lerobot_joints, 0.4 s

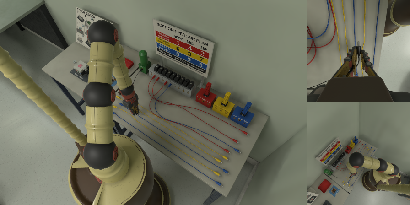R joints -49 50 2 127 143 0 -23, 311 326 918, 1 1 -100, -94 -33 -1, 12. Torso joints 428. Base. Camera 109 -364 2135, 24 47 -85, 81 -57 -9
{"j1.pos": -49.3, "j2.pos": 49.6, "j3.pos": 2.0, "j4.pos": 127.5, "j5.pos": 143.4, "j6.pos": -0.2, "j7.pos": -23.5, "grip.pos": 9, "t1.pos": 427.6, "forward.pos": 0.0, "left.pos": 0.0, "turn_left.pos": 0.0}

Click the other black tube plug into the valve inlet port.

{"j1.pos": -49.4, "j2.pos": 54.7, "j3.pos": -9.6, "j4.pos": 131.2, "j5.pos": 157.1, "j6.pos": -2.6, "j7.pos": -69.3, "grip.pos": 0, "t1.pos": 429.2, "forward.pos": 0.0, "left.pos": 0.0, "turn_left.pos": 0.0}
